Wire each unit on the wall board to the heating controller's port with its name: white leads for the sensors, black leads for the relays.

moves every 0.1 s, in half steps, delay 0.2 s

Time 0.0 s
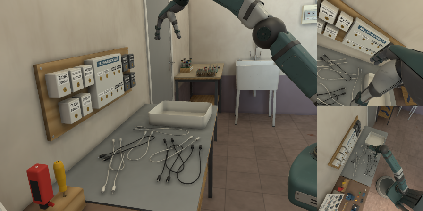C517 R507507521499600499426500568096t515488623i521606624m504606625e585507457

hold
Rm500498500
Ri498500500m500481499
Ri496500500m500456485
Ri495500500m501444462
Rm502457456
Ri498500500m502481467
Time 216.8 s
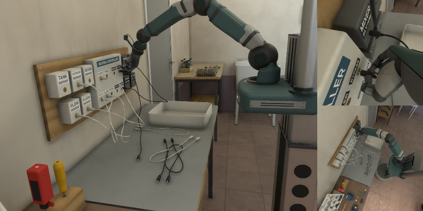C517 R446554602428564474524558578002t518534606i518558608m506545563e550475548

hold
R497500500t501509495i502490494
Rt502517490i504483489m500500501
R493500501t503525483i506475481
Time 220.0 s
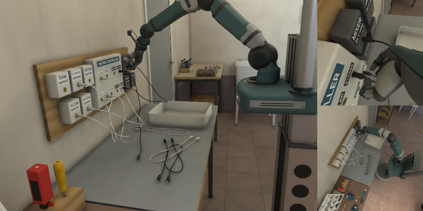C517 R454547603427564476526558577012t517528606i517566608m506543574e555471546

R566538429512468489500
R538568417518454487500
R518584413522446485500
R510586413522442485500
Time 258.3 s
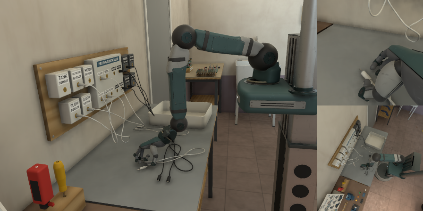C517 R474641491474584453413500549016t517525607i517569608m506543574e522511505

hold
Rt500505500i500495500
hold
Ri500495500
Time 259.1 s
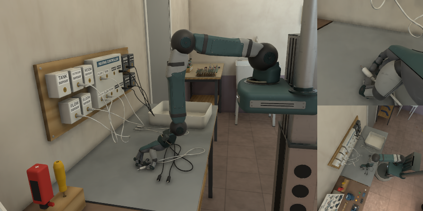C517 R474643491473584453413500549008t518530606i518563608m506543574e522513505

Rt499504500i500495500
Ri500495500
Rt500500499i500499499
Rt501503498i501497497m500500498
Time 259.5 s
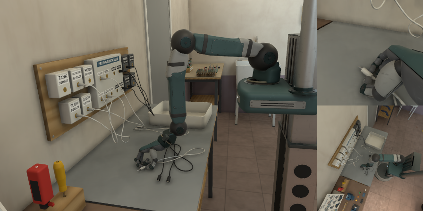C517 R474643491473584453413500549003t518532607i518558608m506543574e522513505

Rt501506497i501495496m500500497
Rt500504498i500497498m500500497
Rt500502500i500497500m500500497
Rt500501500m500500497
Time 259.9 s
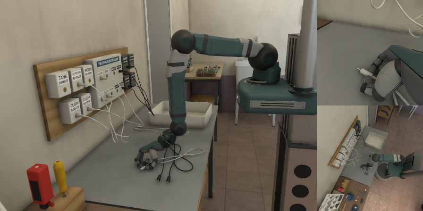C517 R474643491473584453413500549001t518534605i519556607m506544572e522513505

Rm500500497
Rm500500497
hold
R499496499m500500497
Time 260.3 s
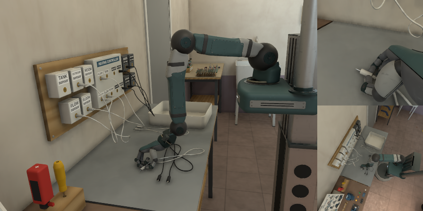C517 R474643491473584453413500549001t518534606i518556608m506544569e522513505

R499488499
R500466500
R501444504500502500500
R503426530493512498500
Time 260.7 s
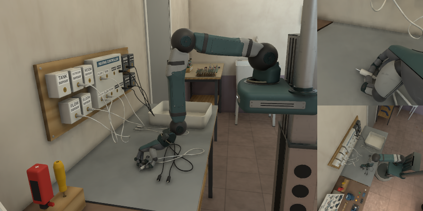C517 R474641491473584453413500549001t518534606i518556608m506544565e522512505

R504418558486526497500
R506420584480538493500t500502499i501497498m500501500
R508424598478544493500t500503498i501496497m500501499
R509428605476546495500
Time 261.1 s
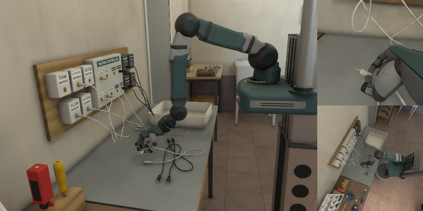C517 R474623502467580450423507563001t518534606i518556608m506544565e529493513

R511428607476548495500t501504498i501495497m500501498
R509428608475548496500t501504498
R509426608476548497500t501505498i501494497
R509428608477548499500
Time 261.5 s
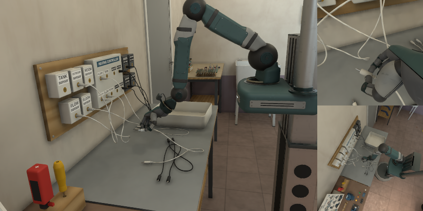C517 R476609521454573450446521581001t518534606i519556607m506545564e536482522

R509428608477548499500t501506498i501492497
R503428608476548500500t501507497
R494432606477546502500
R464444597477542502500
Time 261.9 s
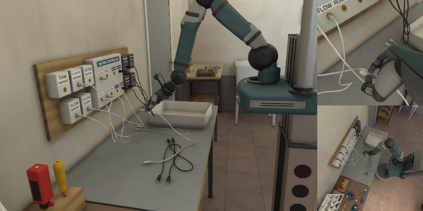C517 R477592544438565457477537590001t518534606i519556608m506545563e549469530

R434458587477536502500
R409478566483524502500
R400494545489514502500
R405504532493508501500
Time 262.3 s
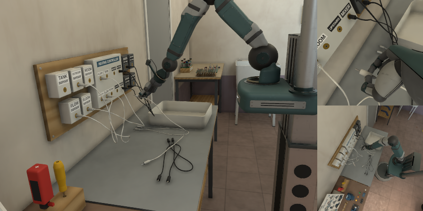C517 R466581563425557466502552585001t518534606i519555608m506545563e555466535

R415506526
R434504520499500501500
R454502515
R478500509
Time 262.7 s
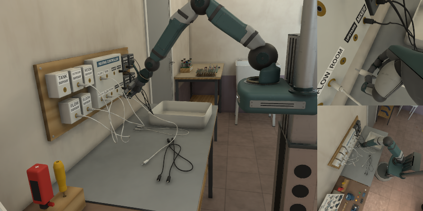C517 R447582570424555467506557582001t518534606i519555608m506545563e546475538

R494500503t501504498i501495496
Rt501502499i501497498
Rm500500501
hold
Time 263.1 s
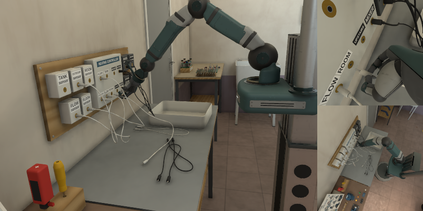C517 R442582571423555467505557582001t518534606i519556608m506545563e543479539

Rm500499502
hold
R496498504494504497500
R490496507488510492500
R487496506489510494500
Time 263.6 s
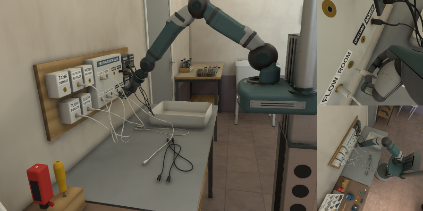C517 R442582571423555467505557582001t518534606i519556608m506544565e543478539

R487496504
R489496502
R491498502
R494496505496504498500
